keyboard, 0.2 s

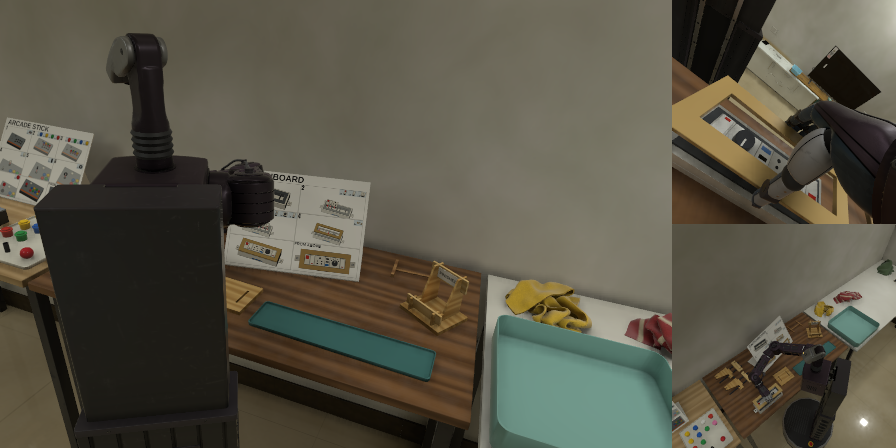R -469 637 994, 2 99 -14, -32 -13 -94, 81, tips 13 -10 103, 17 86 105, 3 85 105, -10 85 102, -23 81 89. Base. Camera 722, 3 44 90, 100 -7 0

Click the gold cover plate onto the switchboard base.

> d1 f13 w2 k1 j1 x13 thumb -1 0 0
